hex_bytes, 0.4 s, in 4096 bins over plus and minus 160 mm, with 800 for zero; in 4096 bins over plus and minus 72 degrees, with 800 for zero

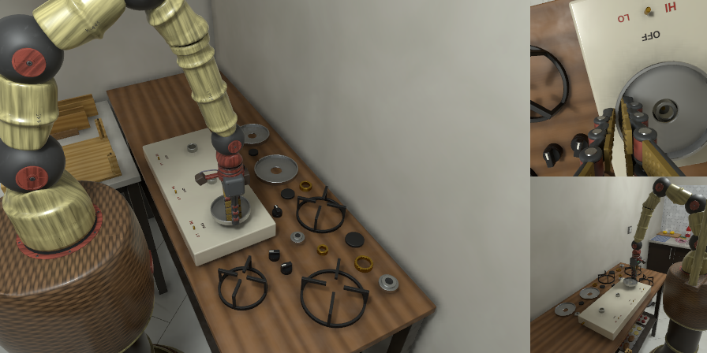R -96 885 843, 0 100 0, -28 0 96, 7. Base. Camera 1008, -1 66 76, 100 1 0

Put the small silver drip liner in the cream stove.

7D1821819800800800FFF800800800
